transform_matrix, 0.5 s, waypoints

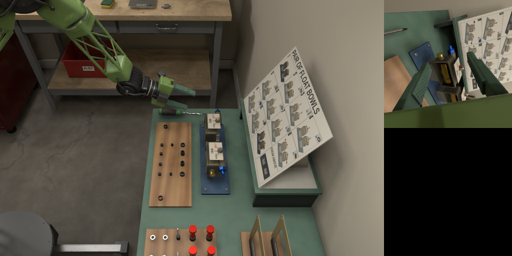R 1009 42 1037, 88 -25 -40, 39 -9 92, 70. Base. Camera 764 -810 1866, 19 64 -75, 96 -28 1
matrix: 0.266 0.391 0.881 1.009 0.964 -0.093 -0.250 0.042 -0.016 0.916 -0.401 1.037; gripper: 0.070
base: 0.000 0.000 0.000

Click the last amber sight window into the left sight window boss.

done
